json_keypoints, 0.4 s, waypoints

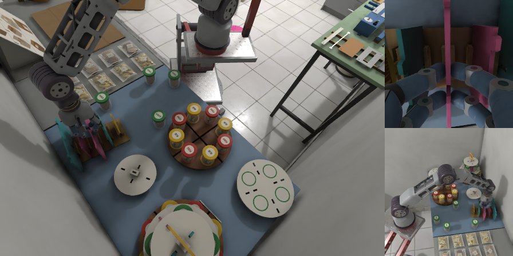R 738 -514 880, -1 0 -100, 44 -90 0, 1, tips 18 -9 147, 18 8 147, -18 8 147, -18 -9 147. Base. Camera 1125 -220 1543, -48 11 -87, 10 99 7
{"arm": {"points": [739.0, -513.3, 1000.3, 733.7, -504.2, 880.3, 743.0, -523.0, 880.3], "thumb": [18.1, -8.7, 146.6], "index": [18.4, 8.2, 146.7], "middle": [-18.4, 7.8, 146.6], "ring": [-18.4, -9.3, 146.6]}, "base": [0.0, 0.0, 0.000]}

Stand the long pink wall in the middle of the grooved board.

{"arm": {"points": [738.9, -513.2, 1011.9, 733.9, -504.6, 891.9, 742.7, -522.5, 891.9], "thumb": [18.1, 20.2, 129.0], "index": [18.4, -27.8, 120.7], "middle": [-18.4, -31.2, 118.6], "ring": [-18.4, 28.7, 119.6]}, "base": [-0.1, -0.1, 0.000]}
